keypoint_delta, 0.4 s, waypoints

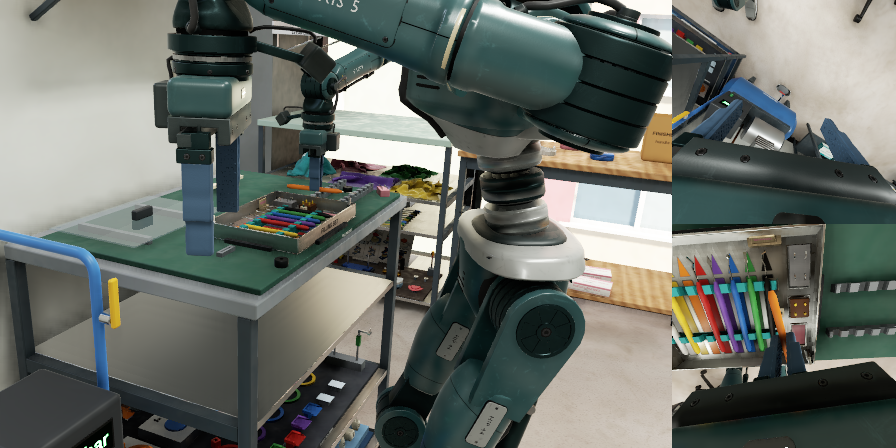R -29 324 1303, 0 100 0, 24 0 97, 9. L -97 162 519, 0 100 0, -1 0 -100, 110. Base. Camera 1251, 1 30 95, 100 -4 0

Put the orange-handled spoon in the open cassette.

R478500464519501510481501486 L500500500
